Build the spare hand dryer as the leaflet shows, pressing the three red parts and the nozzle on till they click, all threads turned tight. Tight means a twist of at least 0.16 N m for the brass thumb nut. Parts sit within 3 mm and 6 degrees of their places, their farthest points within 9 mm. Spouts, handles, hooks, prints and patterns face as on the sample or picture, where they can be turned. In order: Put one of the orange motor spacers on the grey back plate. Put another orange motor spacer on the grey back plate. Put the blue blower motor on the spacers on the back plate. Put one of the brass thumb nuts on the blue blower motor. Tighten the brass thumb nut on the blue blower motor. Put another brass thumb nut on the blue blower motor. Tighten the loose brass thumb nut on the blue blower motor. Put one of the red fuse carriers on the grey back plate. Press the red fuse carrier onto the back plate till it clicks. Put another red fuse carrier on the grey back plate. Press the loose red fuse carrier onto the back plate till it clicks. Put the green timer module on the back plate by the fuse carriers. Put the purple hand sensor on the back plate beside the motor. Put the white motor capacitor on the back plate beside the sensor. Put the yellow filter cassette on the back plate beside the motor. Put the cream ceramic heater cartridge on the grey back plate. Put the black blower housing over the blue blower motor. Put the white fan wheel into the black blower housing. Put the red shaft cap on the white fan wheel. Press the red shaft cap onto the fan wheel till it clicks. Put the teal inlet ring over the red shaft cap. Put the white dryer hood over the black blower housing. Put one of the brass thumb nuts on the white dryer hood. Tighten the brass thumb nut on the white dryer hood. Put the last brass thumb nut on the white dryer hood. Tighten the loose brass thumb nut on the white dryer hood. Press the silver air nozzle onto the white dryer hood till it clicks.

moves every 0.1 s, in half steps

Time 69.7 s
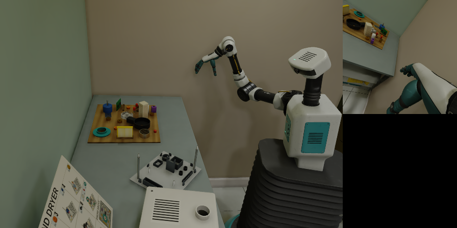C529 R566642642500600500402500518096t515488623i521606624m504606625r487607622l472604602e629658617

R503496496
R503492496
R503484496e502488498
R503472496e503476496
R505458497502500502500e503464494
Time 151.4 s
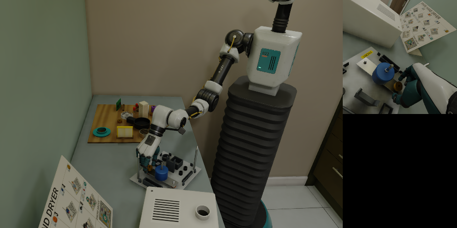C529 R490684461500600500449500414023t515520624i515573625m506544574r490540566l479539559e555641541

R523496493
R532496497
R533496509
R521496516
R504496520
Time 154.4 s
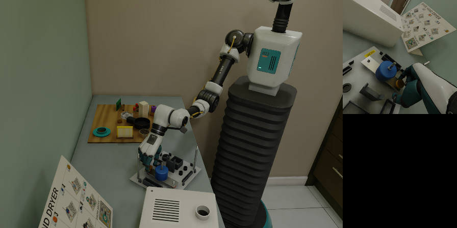C529 R492684463500600500449500414024t515520624i515575625m506544574r490540566l479539559e556643544

R485496517
R491496520i500496500
R497496521
R502496523i500495500
R507496523
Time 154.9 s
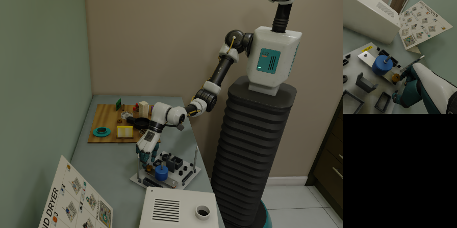C529 R489684468500600500449500414024t515520624i514575625m506544574r490540566l479539559e554644547

R502496519i501495500
R491496509i501495500
R484498486
R487496461i500501500
R508496449i500503500
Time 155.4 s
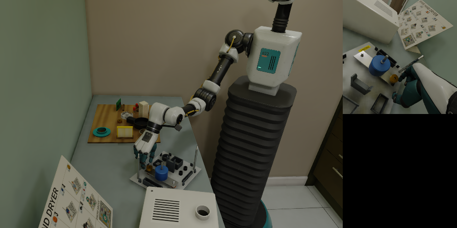C529 R487684465500600500449500414022t515520624i515571625m506544574r490540566l479539559e552643546

R530494454
R549496476
R551494500
R534498516
R509496519
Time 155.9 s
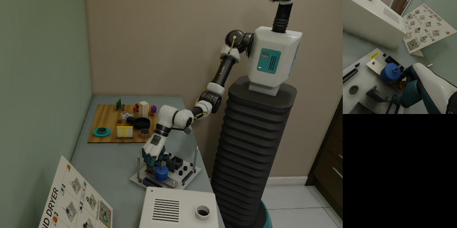C529 R496684462500600500449500414023t515520624i515573625m506544574r490540566l479539559e559644543

R490496513
R483498503
R479498501
R480498506i499499500
R481496513
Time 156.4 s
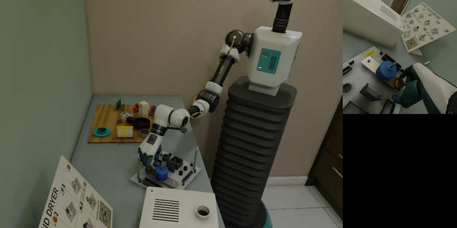C529 R492684463500600500450500414024t515520624i515575626m506544574r490540566l479539559e556643544

R483496517i499497499
R490496522
R496496522
R502494523i500496499
R508496521i500495500
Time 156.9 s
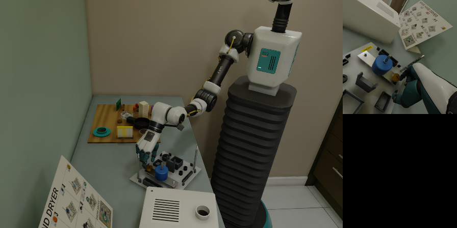C529 R489684468500600500449500414024t515520624i514575625m506544574r490540566l479539559e554644548

R503496517
R491496509i501496500
R484496486
R486496465i500501500
R494496466i500502500
